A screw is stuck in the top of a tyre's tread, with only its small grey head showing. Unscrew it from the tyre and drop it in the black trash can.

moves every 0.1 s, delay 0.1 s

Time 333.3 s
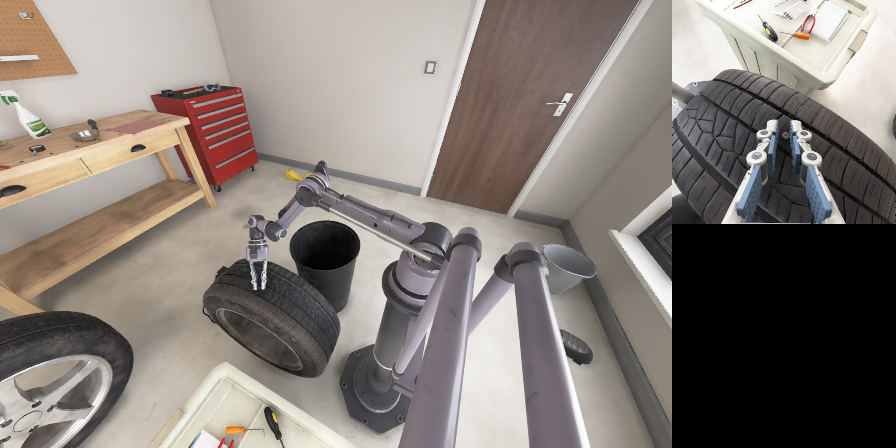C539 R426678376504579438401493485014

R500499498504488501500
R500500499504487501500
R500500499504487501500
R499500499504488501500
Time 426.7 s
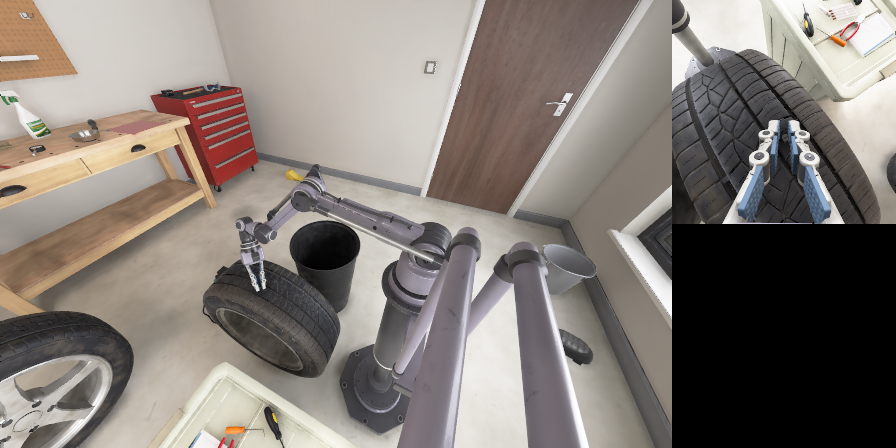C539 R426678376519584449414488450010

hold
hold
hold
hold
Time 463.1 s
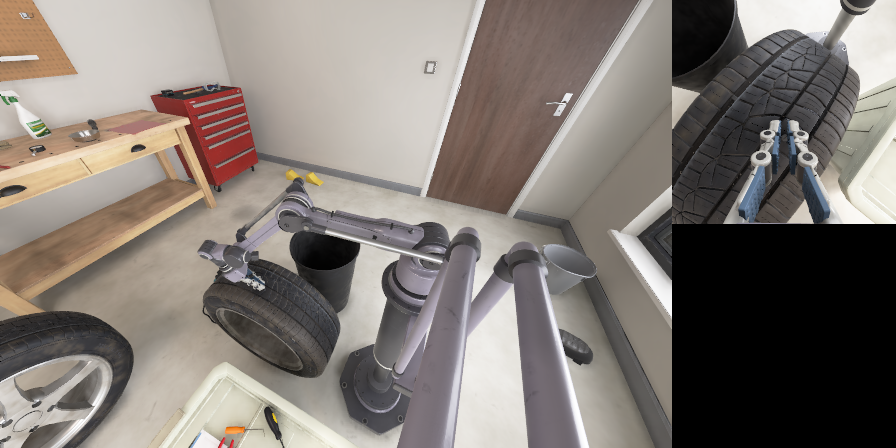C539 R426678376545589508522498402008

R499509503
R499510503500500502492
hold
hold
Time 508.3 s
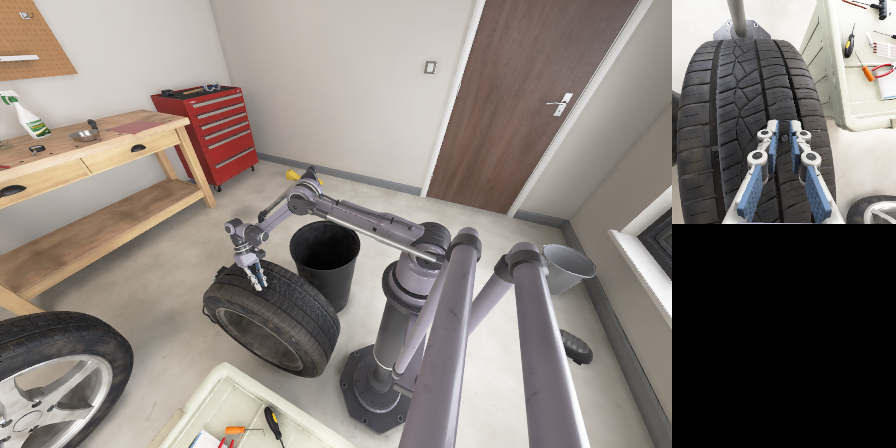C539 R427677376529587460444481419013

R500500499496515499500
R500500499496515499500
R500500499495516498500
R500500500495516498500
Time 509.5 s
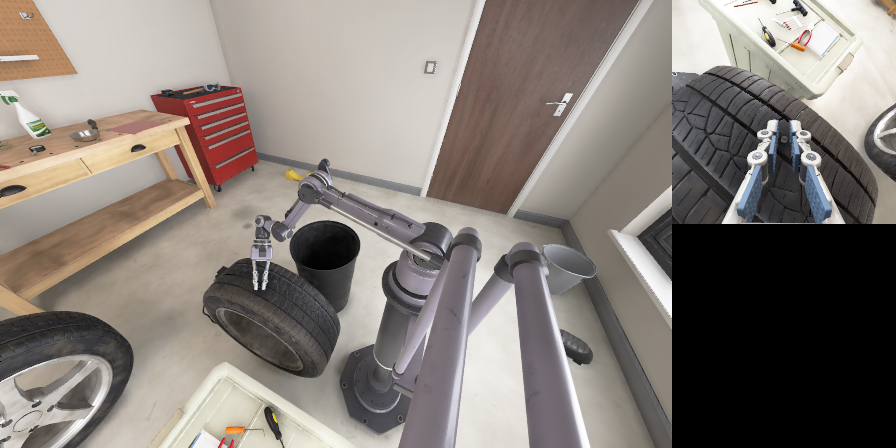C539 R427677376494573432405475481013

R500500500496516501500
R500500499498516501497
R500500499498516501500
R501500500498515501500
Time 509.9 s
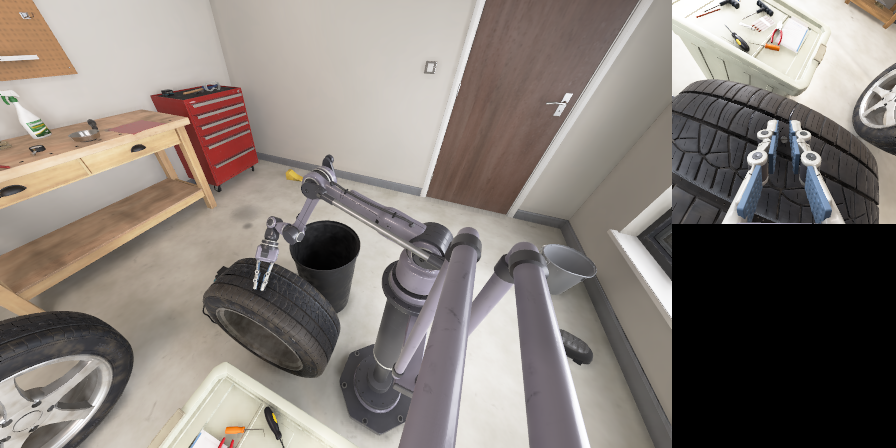C539 R427677375477569431404474506012

R501501500499509500500
R500501500500503500500
R499501500
hold
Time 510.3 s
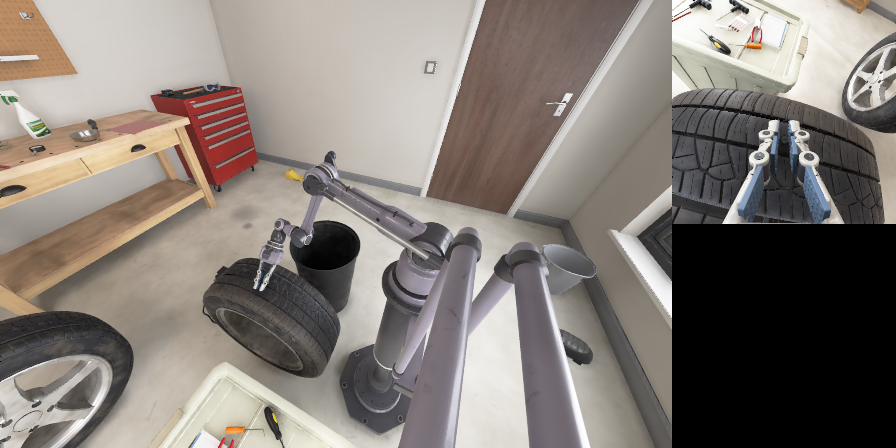C539 R427677375466567434406473521010

hold
hold
R500500499503505498500
R500499499507510497500
R500499499508511496500
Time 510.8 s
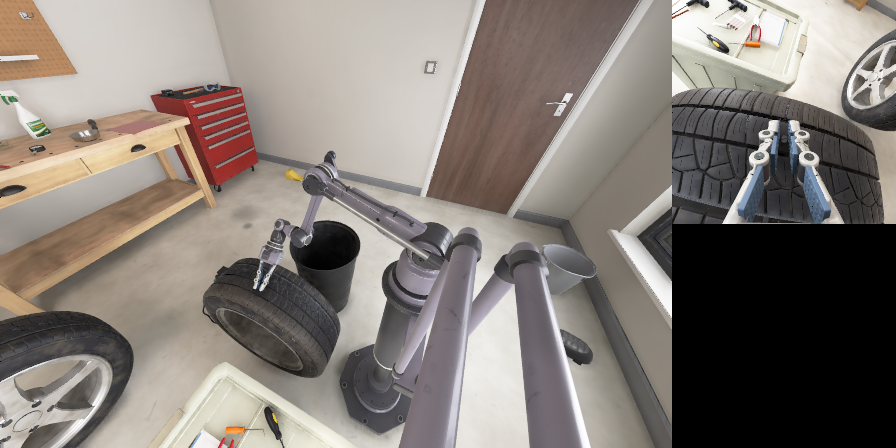C539 R427678375465569437406474523010

R499499499507511496500
R499500499507511495500
R499500499507511495500
R499499499507511495500
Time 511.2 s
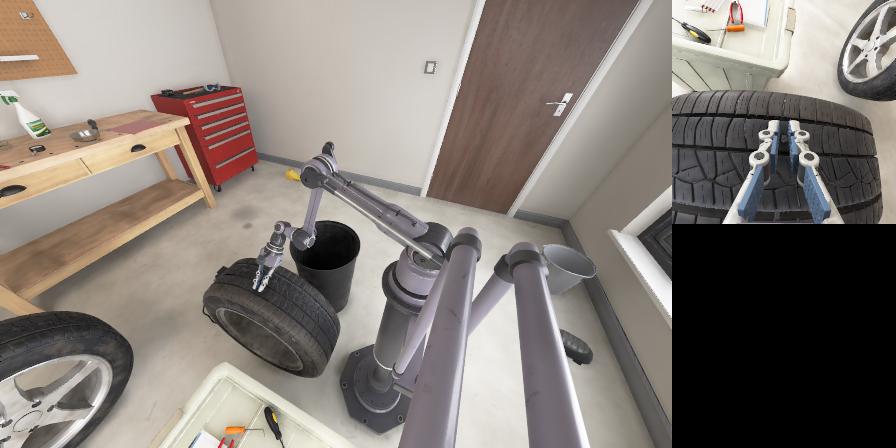C539 R426677375460578451410477536010

R499500499506511495500
R499500499504507497500
hold
hold
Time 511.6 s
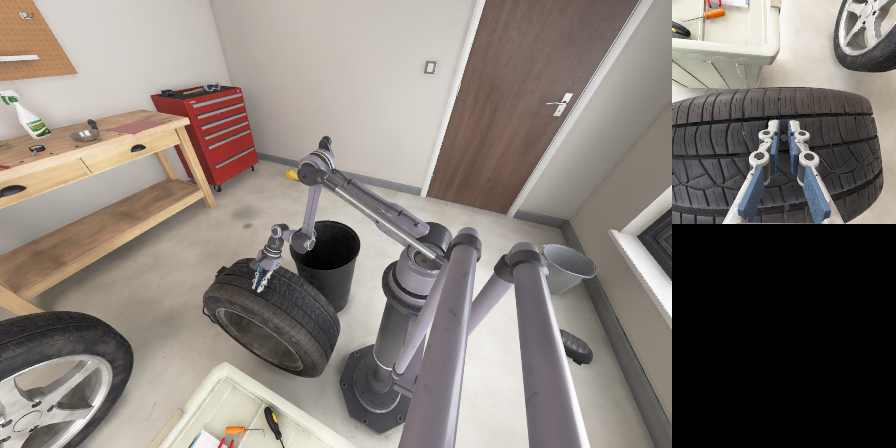C539 R426677374459584464414479547010

R500501500
hold
hold
R500502500
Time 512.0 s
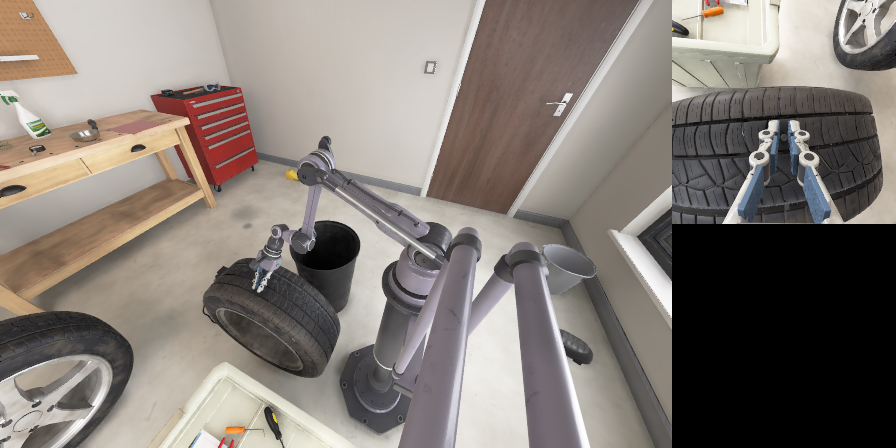C539 R426677374459584465414479547010

R500505500
R500506501
R500508501
hold
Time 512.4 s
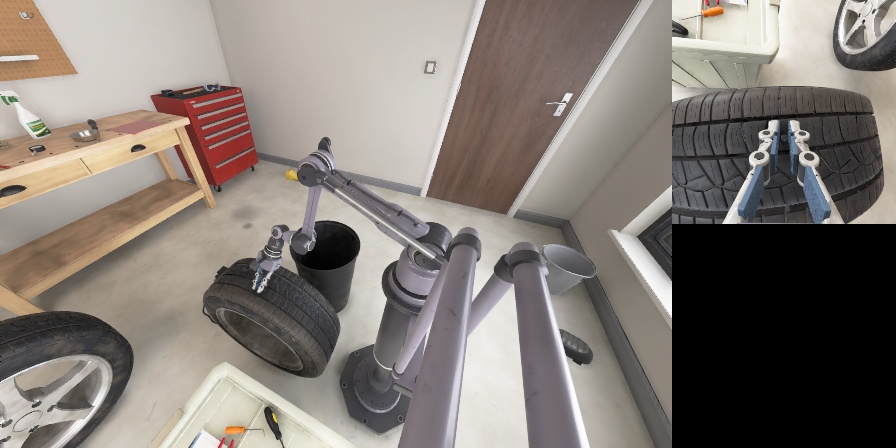C539 R426678374459584464414478547010

hold
R500509501
R500510501501500499490
hold
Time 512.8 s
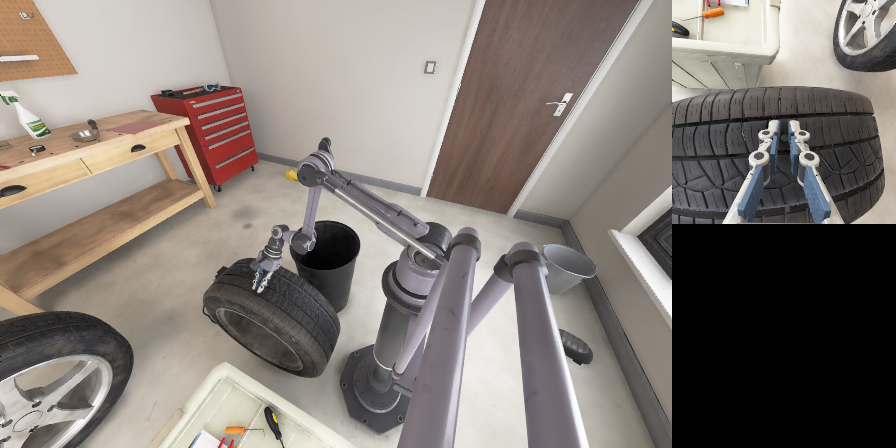C539 R426678374459584463414479547010

R499510501
hold
hold
hold
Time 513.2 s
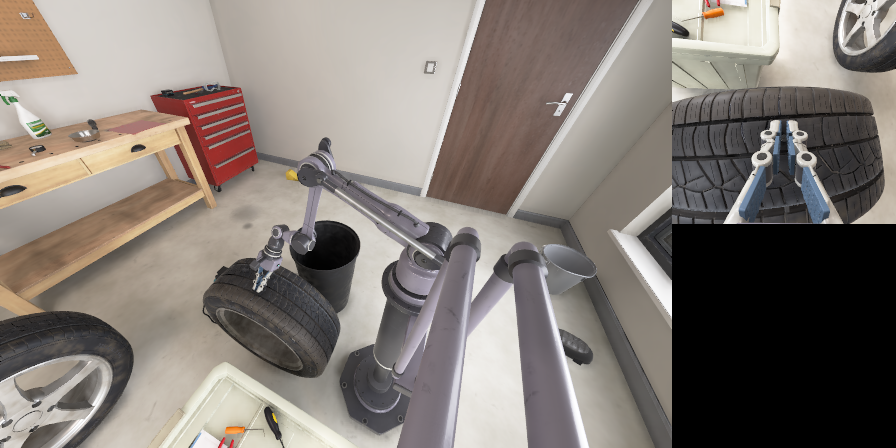C539 R426678374459583463414478547006

hold
hold
R502510500502492498500
R503511500502484498500
R503511500502482497500
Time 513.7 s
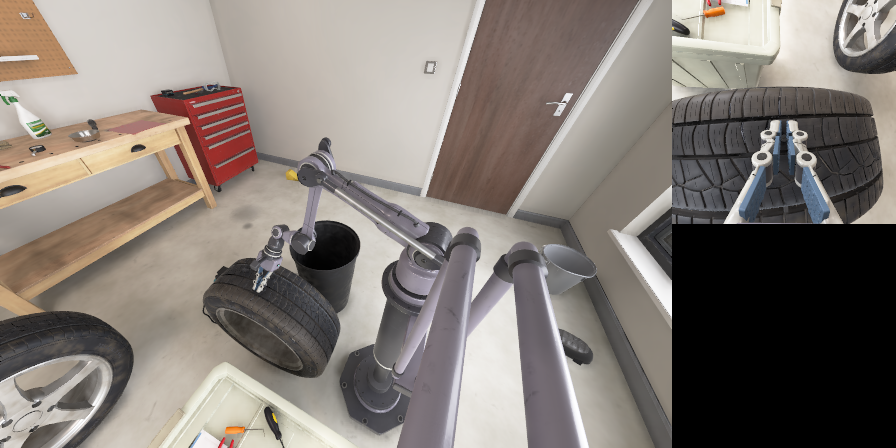C539 R426678374459583463414478546006

R503511501503481497500
R503511501503481497500
R503511501503482497500
R503511501503489498500
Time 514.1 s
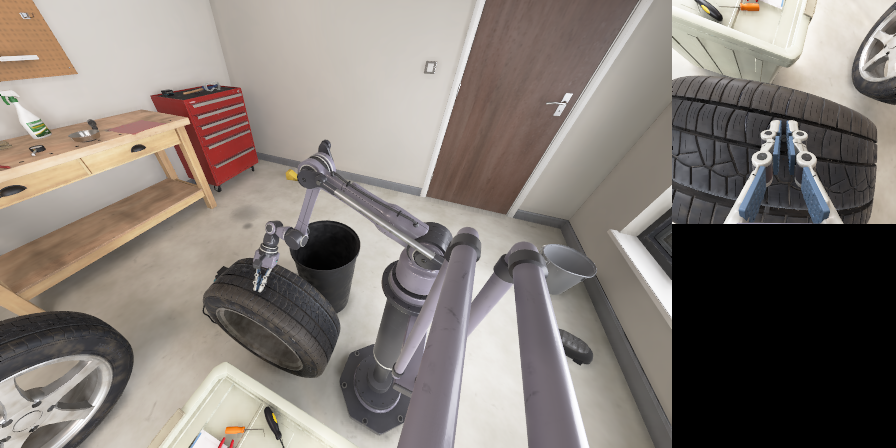C539 R426678375470584456405477521006

R503511501502496498500
hold
hold
R503511501502491497500
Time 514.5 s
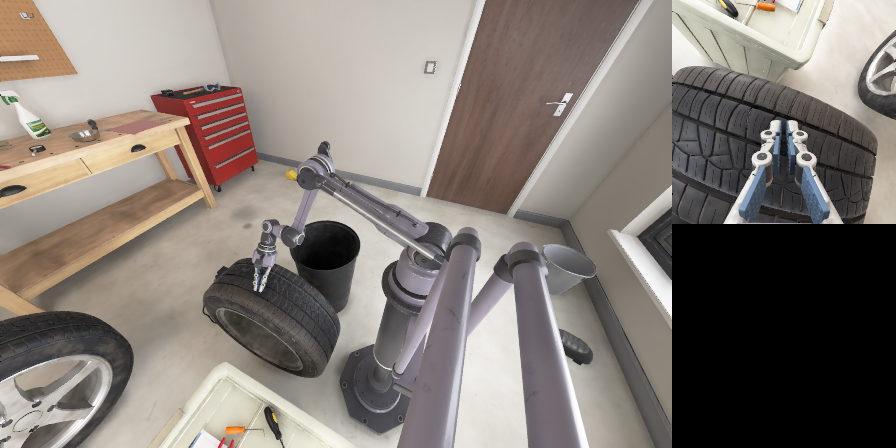C539 R426678375476585453403477508006

R503511502503484496500
R503511502504481496500
R503511502504482497500
R503511502503489497500
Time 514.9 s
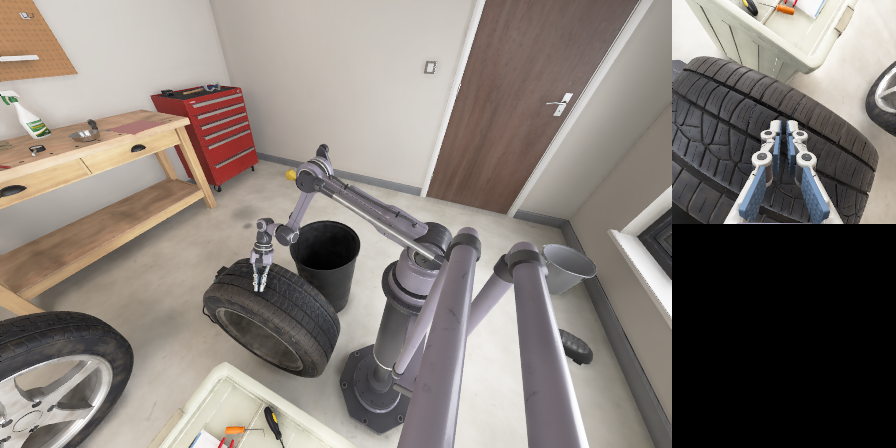C539 R426678375487586451403479489006

hold
R503511502502499498500
hold
R503511502502498498500
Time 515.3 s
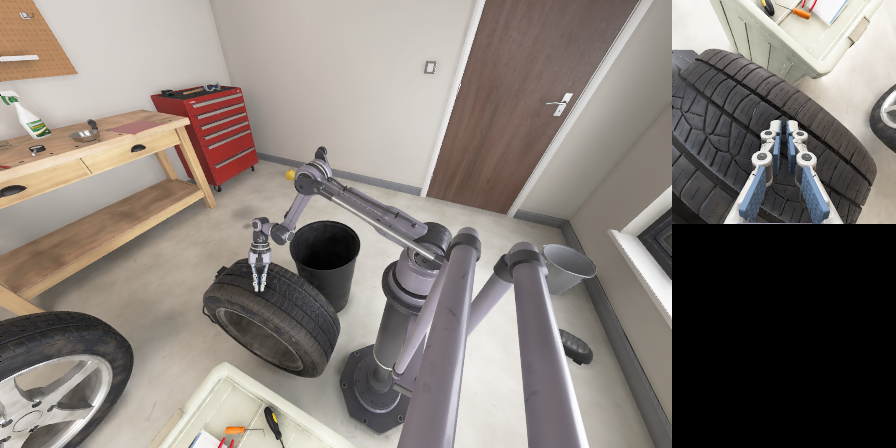C539 R426678375492587451404480480006

R503511503503492497500
R502511503504485497500
R502511503504482497500
R502511504504483497500
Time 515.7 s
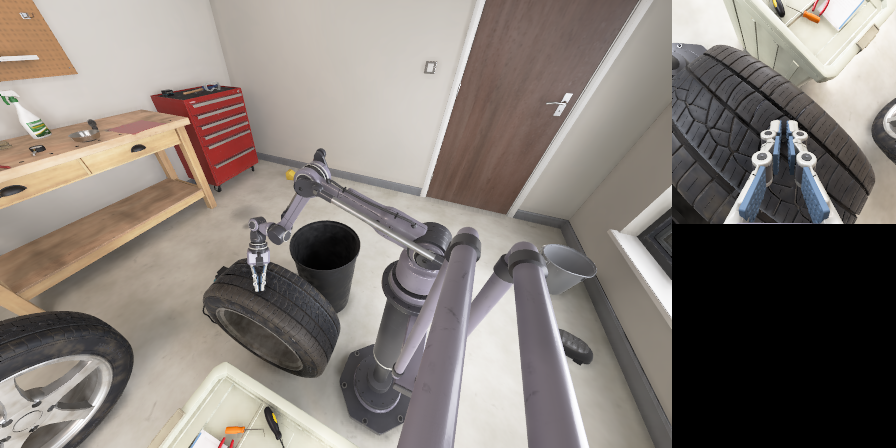C539 R426678375497587451406481472006

R502511504504489498500
hold
hold
R502511504504492498500
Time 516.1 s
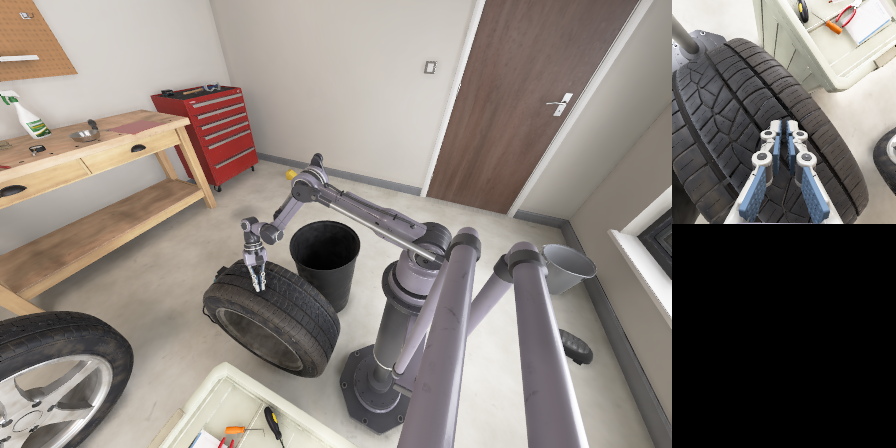C539 R426678375507588453413483453006

R501510504504484498500
R501510504505482498500
R501510505505483498500
R501510504504489499500
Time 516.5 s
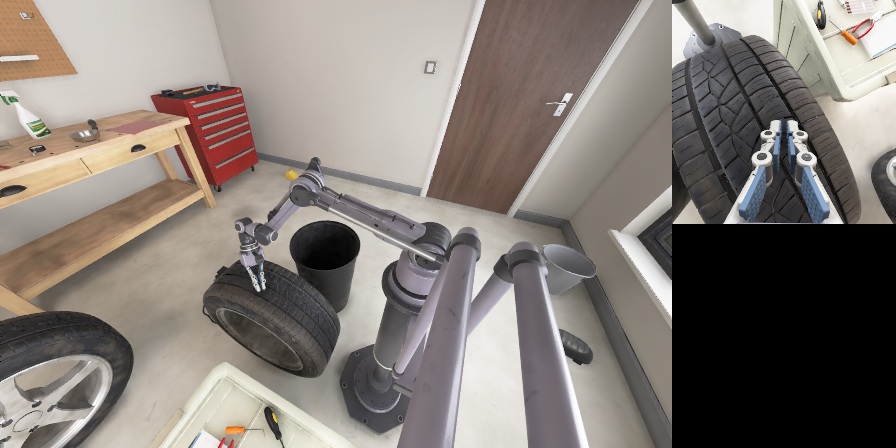C539 R426678375517589458423485438006

hold
hold
R500507503502500500510
R500503501502500500507
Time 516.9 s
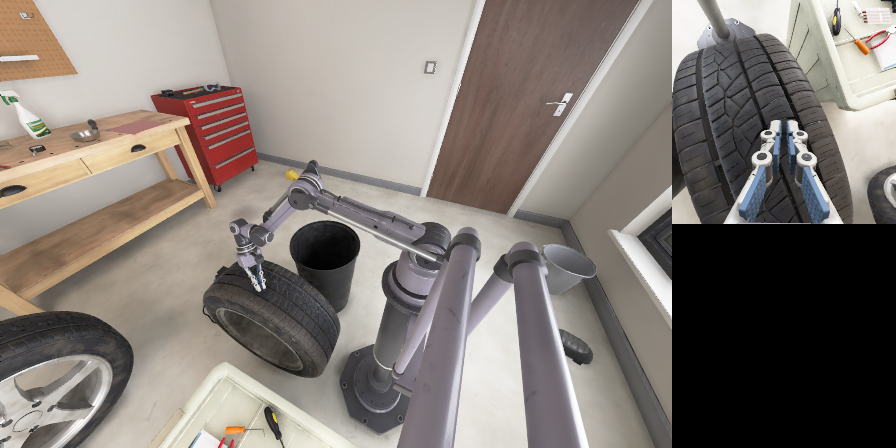C539 R426678375521589461430486430006

R500500500
R500498499
R500497499500504500500
R500497500499508501497
